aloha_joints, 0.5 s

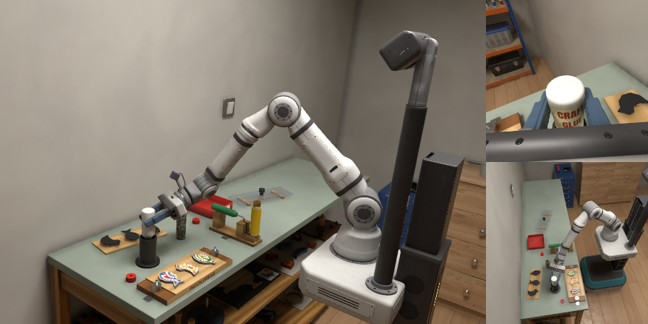R joints -25 39 107 122 44 31, 616 406 954, 39 83 -40, 91 -42 0, 41. Torso joints 474. Base. Camera -323 1311 1564, 52 -80 -29, -82 -56 8
[-0.439, 0.682, 1.871, 2.122, 0.761, 0.540, 0.37, 0.474, 0.000, 0.000, 0.000]

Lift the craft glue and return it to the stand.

[-0.440, 0.732, 1.870, 2.165, 0.787, 0.479, 0.36, 0.474, 0.000, 0.000, 0.000]
